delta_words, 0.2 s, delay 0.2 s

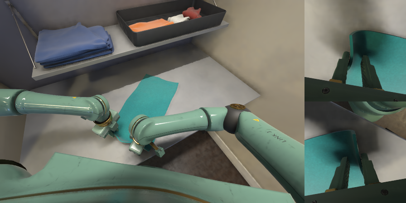R -57 536 120, -15 99 1, -42 -6 -91, 23. L -188 535 177, 4 100 -9, 41 6 91, 23. Base. Head 9 56. Camera 564, 0 83 56, 100 0 0

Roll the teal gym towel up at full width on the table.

R left 7 up 22 near 15 tipnear 3 tipleft 1 open 28 L left 7 up 23 near 16 tipnear 3 tipleft 1 open 28 B500500500 E500500
